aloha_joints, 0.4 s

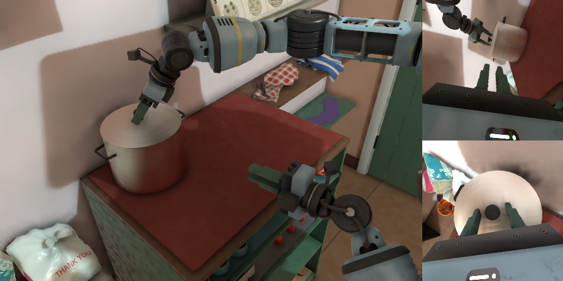R joints 105 22 -89 53 76 -55 20, 753 -182 204, 55 15 -82, 25 -97 0, 54. L joints 16 2 -54 119 -59 -44 -41, 413 -59 181, 95 -31 -1, -1 1 -100, 16. Torso joints 468. Base. Camera 304 495 699, 28 -75 -60, -95 -32 -4
[0.283, 0.032, -0.945, 2.078, -1.025, -0.765, -0.712, 0.14, 1.826, 0.376, -1.548, 0.921, 1.325, -0.954, 0.358, 0.49, 0.468, 0.000, 0.000, 0.000]

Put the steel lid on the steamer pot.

[0.282, 0.032, -0.946, 2.078, -1.025, -0.765, -0.712, 0.14, 1.843, 0.419, -1.549, 1.004, 1.311, -0.979, 0.401, 0.49, 0.468, 0.000, 0.000, 0.000]
